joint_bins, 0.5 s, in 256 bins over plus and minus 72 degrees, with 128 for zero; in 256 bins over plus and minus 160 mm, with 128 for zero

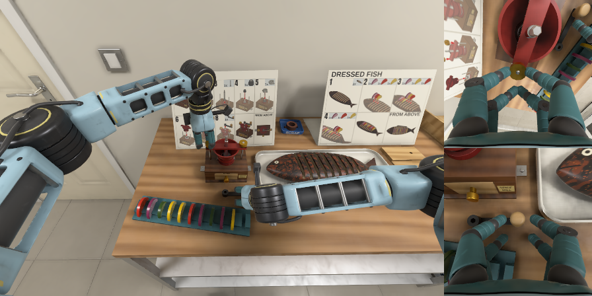R joints 79 40 -106 129 -145 81 8, 428 -95 30, 55 1 -84, 2 -100 0, 36, tips 19 -26 131, 19 26 131, -19 26 131, -19 -25 131. L joints 92 16 -89 69 -89 93 -111, 550 59 143, 0 1 -100, -96 -28 0, 18, tips 19 17 129, 19 -18 130, -19 -5 130, -19 4 130. Torso joints 713. Base. Head 0 46. Camera 135 0 554, 69 0 -72, 0 -100 0

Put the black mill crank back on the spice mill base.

128 128 128 128 128 128 128 82 128 128 128 128 128 128 128 128 128 128 128 128 128 126 128 125 128 128 100 8 128 128 128 128 128 128 128 128 128 128 128 128 128 128 128 128 128 128
